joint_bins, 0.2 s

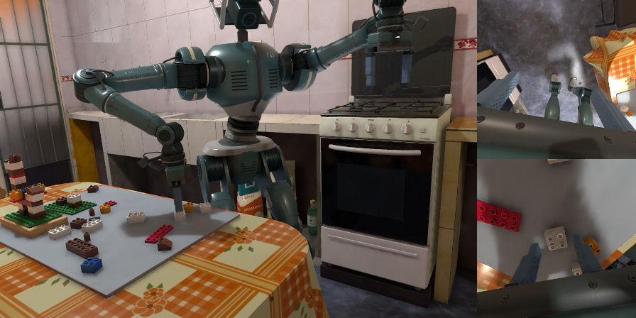R joints 82 83 -118 127 -115 62 -32, 287 -344 55, 1 0 -100, -99 14 -1, 49. L joints 116 37 -101 81 -71 98 -137, 515 213 374, 0 0 -100, 0 -100 0, 110. Torso joints 390. Base. Camera 1267 -522 411, -91 35 -23, 37 93 -6

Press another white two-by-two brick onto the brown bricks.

123 123 126 123 124 122 130 114 128 128 128 128 128 128 128 255 128 128 128 128
